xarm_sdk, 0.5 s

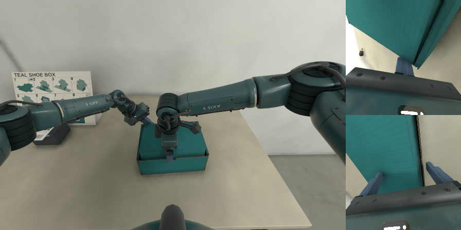R 458 14 136, 19 2 -98, -98 -5 -19, 110. L 618 104 95, 16 -57 -80, -5 81 -59, 0. Base. Head 0 39. Camera 113 -1 561, 78 0 -63, 0 -100 0
right.set_servo_cartesian([458.4, 13.8, 136.2, -169.1, 0.6, -86.9])
right.set_gripper_position(850)
left.set_servo_cartesian([617.6, 103.9, 94.9, -143.9, 5.9, -172.4])
left.set_gripper_position(0)
base.move(0.0, 0.0, 0.0)
head.move(-0.1, 38.9)

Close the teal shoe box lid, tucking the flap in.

right.set_servo_cartesian([462.0, 14.9, 136.5, -166.9, 0.7, -87.1])
left.set_servo_cartesian([618.6, 104.5, 94.9, -143.9, 5.8, -172.3])
left.set_gripper_position(1)
base.move(0.2, 0.0, 0.0)
